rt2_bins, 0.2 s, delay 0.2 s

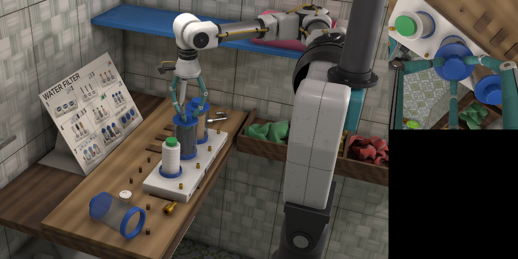R 450 -422 979, -1 -2 -100, 14 -99 2, 36, tips 0 -23 198, 23 14 199, -19 12 199. Base. Camera -25 841 1702, 29 -82 -50, -93 -36 5

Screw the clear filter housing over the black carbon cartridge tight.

0 129 128 128 127 127 104 224 128 128 128 127 129 128 128 128 127 128 128 128
